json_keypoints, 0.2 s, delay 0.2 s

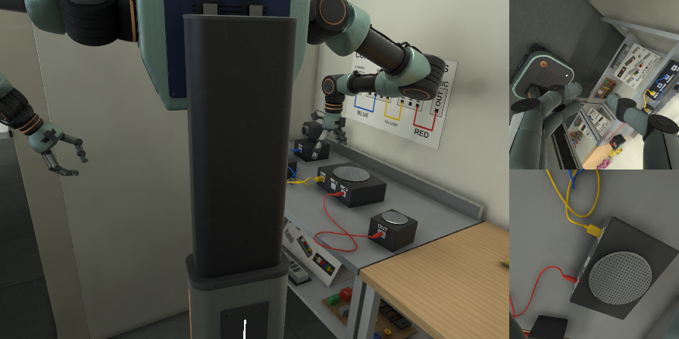R 359 -463 153, 1 -1 -100, 56 -83 1, 126, tips 0 -101 126, 12 101 130, -12 101 129. L 374 346 178, 13 -57 -81, 59 -62 52, 30, tips 0 24 146, 12 -23 147, -12 -23 147. Base. Camera -751 186 608, 87 -30 -39, -31 -95 3
{"right": {"points": [358.3, -461.5, 272.9, 318.5, -402.1, 152.0, 400.0, -523.4, 153.9], "thumb": [0.0, -101.5, 125.7], "index": [11.5, 100.6, 129.7], "middle": [-11.5, 101.0, 129.4]}, "left": {"points": [359.2, 414.0, 275.8, 389.0, 330.7, 191.0, 359.9, 361.4, 165.1], "thumb": [0.0, 23.9, 145.6], "index": [11.5, -22.8, 146.8], "middle": [-11.5, -22.8, 146.8]}, "base": [0.0, 0.0, 0.000]}

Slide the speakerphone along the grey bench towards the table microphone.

{"right": {"points": [357.7, -409.6, 290.2, 296.7, -370.4, 169.8, 419.6, -449.5, 170.5], "thumb": [0.0, -102.0, 125.2], "index": [11.5, 101.8, 129.0], "middle": [-11.5, 101.6, 128.7]}, "left": {"points": [359.2, 414.0, 275.7, 389.2, 330.5, 191.2, 359.7, 361.5, 165.0], "thumb": [0.0, 24.4, 146.0], "index": [11.5, -23.1, 146.9], "middle": [-11.5, -23.1, 146.9]}, "base": [0.0, -0.1, 0.000]}
